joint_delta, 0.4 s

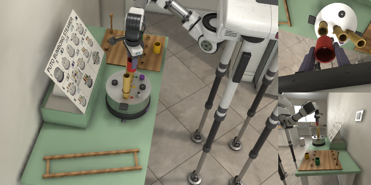R joints 26 113 -69 108 -61 101 58, 585 235 358, 0 0 -100, 51 -86 0, 42. Torso joints 627. Base. Camera 437 1314 1481, 6 -63 -77, -99 -16 5

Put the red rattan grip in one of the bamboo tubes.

R529485499568423430522490 B500500500
